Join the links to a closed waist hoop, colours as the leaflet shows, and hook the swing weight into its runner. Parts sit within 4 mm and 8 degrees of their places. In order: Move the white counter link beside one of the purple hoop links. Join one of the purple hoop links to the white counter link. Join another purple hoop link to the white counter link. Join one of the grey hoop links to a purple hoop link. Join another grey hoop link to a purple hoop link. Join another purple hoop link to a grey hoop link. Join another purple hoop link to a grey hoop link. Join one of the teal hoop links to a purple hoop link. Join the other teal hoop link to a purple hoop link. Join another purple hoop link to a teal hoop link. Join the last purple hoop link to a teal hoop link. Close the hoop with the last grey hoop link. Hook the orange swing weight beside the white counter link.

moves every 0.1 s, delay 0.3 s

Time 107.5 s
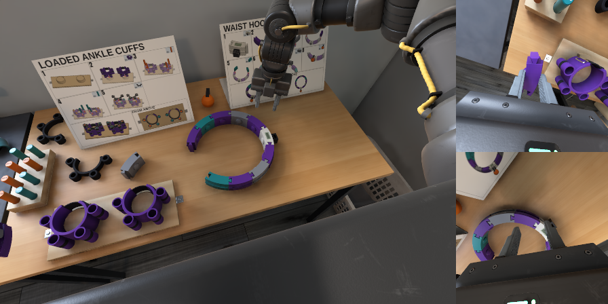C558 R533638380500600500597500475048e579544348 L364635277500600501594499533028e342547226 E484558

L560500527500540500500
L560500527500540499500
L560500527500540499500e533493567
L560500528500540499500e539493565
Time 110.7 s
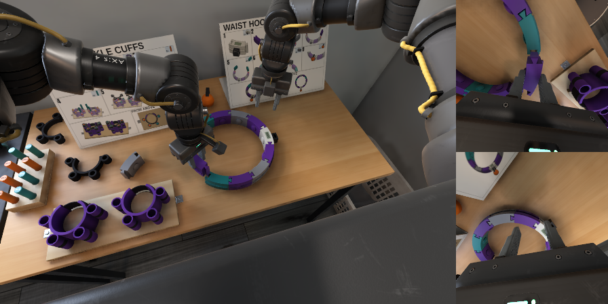C558 R533638379500600500597500475048e579544348 L478645329500600500431500428028e427546314 E484558

L500520499
L500522500
L500520500
L500513500
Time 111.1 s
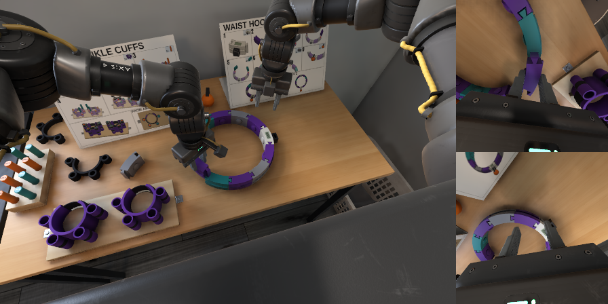C558 R533638379500600500597500475048e579544348 L479650329500600500431500427028e428550314 E484558

L500507499
hold
hold
L500500500500500500520
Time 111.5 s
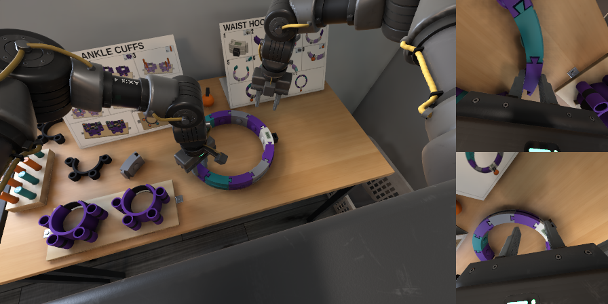C558 R533638379500600500597500475048e579544348 L479657329500600500431500428028e429555314 E484558

hold
hold
hold
L500498500
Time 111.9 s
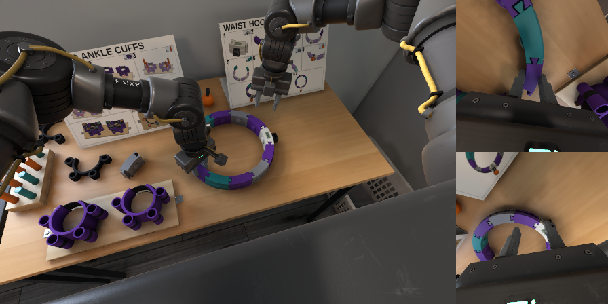C558 R533638379500600500597500475048e579544348 L479658329500600500431500428032e429556314 E484558

L500488500
L498476500500499500500
L490465501500491500500
L479462502500481500500
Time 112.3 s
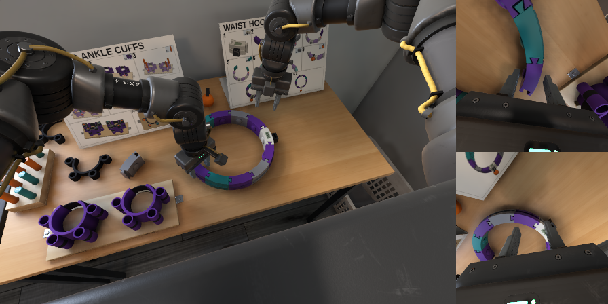C558 R533638379500600500597500475048e579544348 L479657329500600500431500428048e429556314 E484558

L465472505500469500500
L456489507499461500500
L450498508499455499500
L450500508500455500500
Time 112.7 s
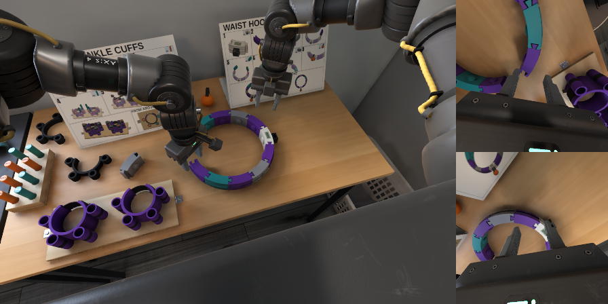C558 R533638379500600500597500475048e579544348 L473643330500600501445501416048e423547314 E484558

L450500507500455500500
L451500507500454500500
L451500507500455500500e465501484
L451501507500455500500e470493484
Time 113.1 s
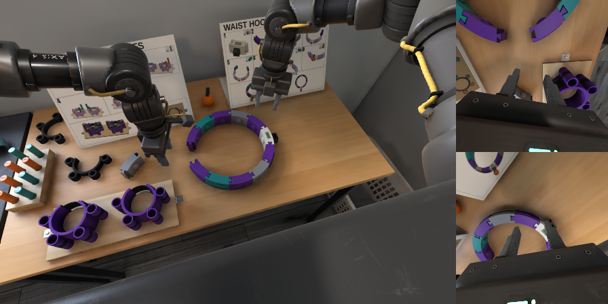C558 R533638379500600500597500475048e579544348 L451642334500600500513500401048e402548308 E484558

Re499497500 L452505508500456500500e473498485
L456511507500459500500e476507486
L470518505500473501500
L485524501500487501500
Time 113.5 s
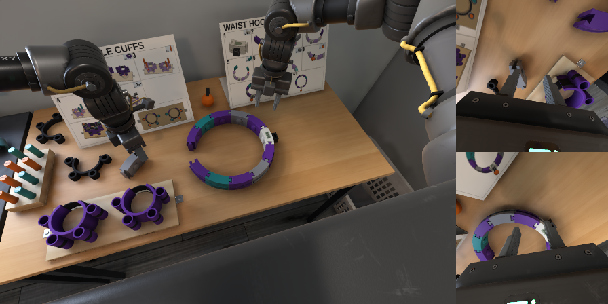C558 R533637379500600500597500475048e579543348 L433642337501600500565500424048e391546303 E484558

L497515501
hold
L501500500
L500500499500500500500
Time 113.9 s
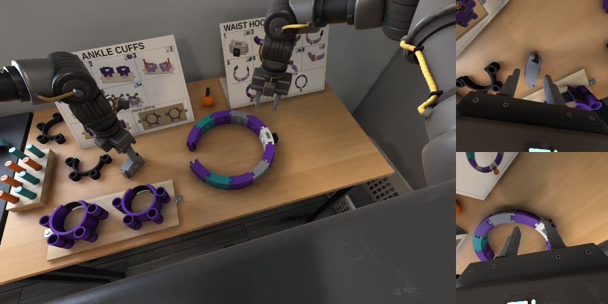C558 R533638379500600500597500475048e579543348 L422651338500600500586500449048e385553299 E484558

hold
L500504500
L501511499
L501517499500501500500
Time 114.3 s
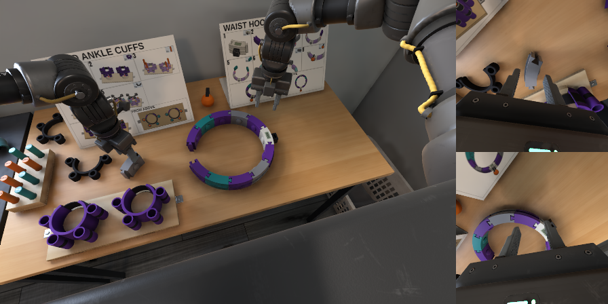C558 R533638379500600500597500475048e579543348 L422651338500600500586500449048e385553299 E484558

L500518499
L500513499
L500506499
hold
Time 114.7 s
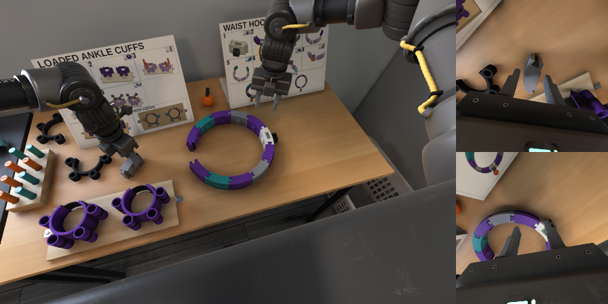C558 R533638379500600500597500475048e579543348 L422657338500600500586500449048e386557300 E484558

hold
L500500500
L500500500500500500460
L500500500500500500460
L500500500500500500460
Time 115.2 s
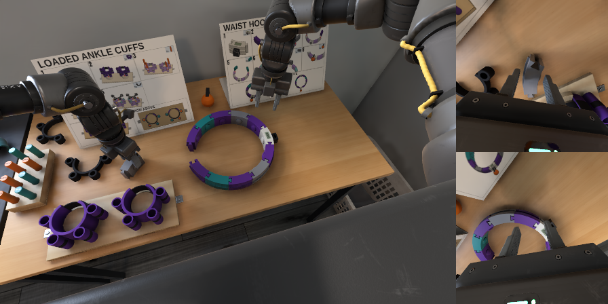C558 R533638379500600500597500475048e579543348 L422658338500600500586500449048e386558300 E484558

L500500500500500500460
hold
hold
L500498500
L500487500
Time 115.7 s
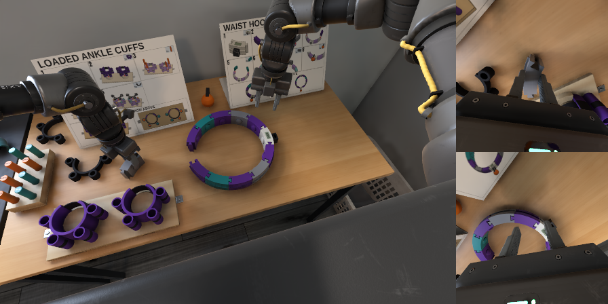C558 R533638379500600500597500475048e579543348 L422658338500600500586500449027e386559300 E484558

L501474500
L507460501500497500500
L516454502500493500500
L534465507500486500500e522474513
L550483510500479500500e538484521
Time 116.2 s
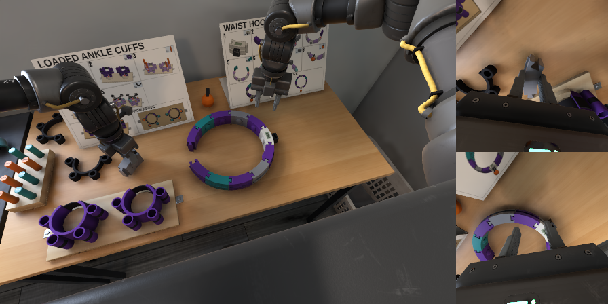C558 R533638379500600500597500475048e579543348 L423651338500600500586500449027e385552299 E484558

L559495512499475500500e548496524
L561499512500474500500e552497522
L560501512500474500500e553499519
L556501511500475500500
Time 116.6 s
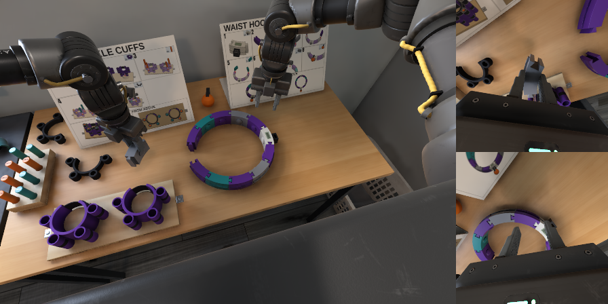C558 R533638379500600500597500475048e579543348 L435640341500600500594500466027e393546304 E484558

L545504509500480500500
L532508506501486500500
L518510504501492500500
L508509501500496499500
